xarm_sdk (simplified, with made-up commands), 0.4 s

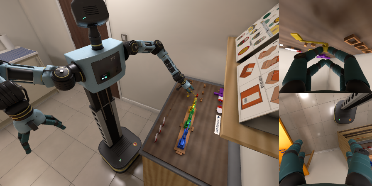R 224 -430 1269, 0 0 -100, 0 100 0, 112, tips 19 -66 131, 19 66 131, -19 66 131, -19 -66 131. L 455 607 946, 51 48 -72, -74 67 -8, 8, tips 19 12 130, 19 -12 130, -19 -6 128, -19 6 128. Base. Camera 704 -376 1725, -51 55 -66, 76 65 -3
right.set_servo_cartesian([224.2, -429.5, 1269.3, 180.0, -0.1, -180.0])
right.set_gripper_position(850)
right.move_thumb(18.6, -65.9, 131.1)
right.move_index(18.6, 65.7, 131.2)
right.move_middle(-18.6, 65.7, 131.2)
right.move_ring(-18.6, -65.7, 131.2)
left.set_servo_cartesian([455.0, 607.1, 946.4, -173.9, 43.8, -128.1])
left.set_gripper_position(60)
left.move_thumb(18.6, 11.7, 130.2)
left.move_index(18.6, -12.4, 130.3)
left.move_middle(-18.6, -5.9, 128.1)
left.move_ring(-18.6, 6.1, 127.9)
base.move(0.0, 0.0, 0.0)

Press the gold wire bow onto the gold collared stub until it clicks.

right.set_servo_cartesian([224.0, -429.8, 1269.3, 179.9, 0.0, -180.0])
right.move_thumb(18.6, -65.8, 131.2)
left.set_servo_cartesian([462.6, 567.3, 1016.4, -152.0, 29.7, -92.7])
left.set_gripper_position(0)
left.move_thumb(18.6, -5.5, 121.8)
left.move_index(18.6, 13.6, 116.0)
left.move_middle(-18.6, 13.5, 116.9)
left.move_ring(-18.6, -13.3, 116.7)
